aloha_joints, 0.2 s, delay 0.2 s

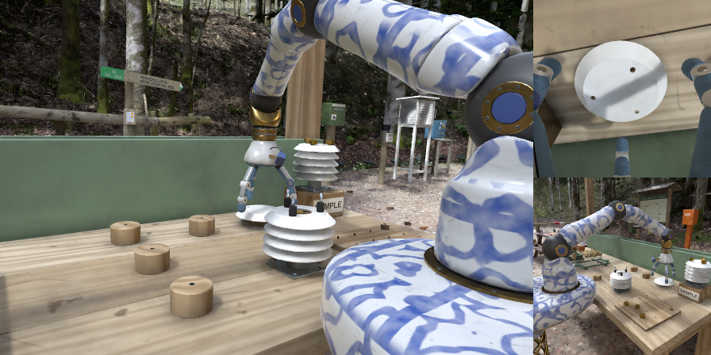R joints -5 57 -26 66 25 61 -72, 645 -91 59, 0 0 -100, 64 77 0, 138, tips 0 -78 147, 66 38 147, -66 38 147. Torso joints 522. Camera -109 438 266, 80 -57 -16, -58 -82 4
[-0.084, 1.000, -0.452, 1.160, 0.431, 1.068, -1.265, 0.97, 0.000, -0.078, 0.147, 0.066, 0.038, 0.147, -0.066, 0.038, 0.147, 0.522]

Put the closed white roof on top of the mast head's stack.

[-0.067, 1.064, -0.430, 1.139, 0.440, 1.023, -1.267, 0.97, 0.000, -0.077, 0.147, 0.066, 0.038, 0.147, -0.066, 0.038, 0.147, 0.522]
